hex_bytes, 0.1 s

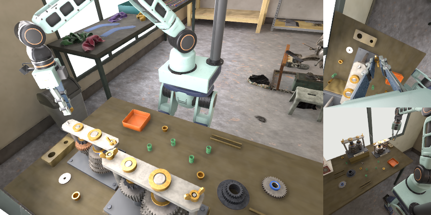R -395 454 571, 0 100 -1, -17 1 99, 17. Base. Camera 649, -5 64 77, 100 7 0

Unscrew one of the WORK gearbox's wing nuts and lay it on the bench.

80B8699238047FE7BAFFF800800800
